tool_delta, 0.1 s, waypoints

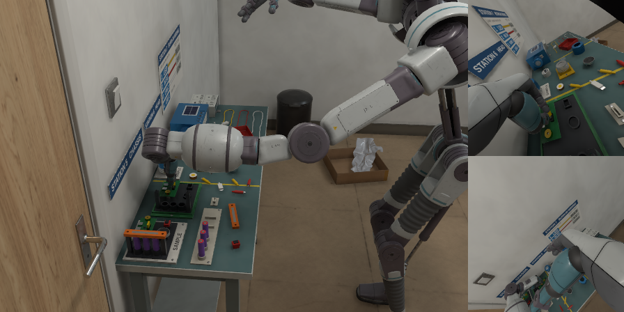R 72 435 1591, -53 51 -67, -62 30 72, 119, tips 21 -14 152, 30 130 154, 6 130 155. L -219 943 1382, 1 100 5, 5 5 -100, 0, tips 18 -52 149, 24 -71 153, 9 -55 79. Base. Camera 1807, 0 52 85, 100 1 0

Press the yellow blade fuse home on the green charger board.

R501501501500500500500 L501500507498500500500t510490497i503518493m500499499 B500500500
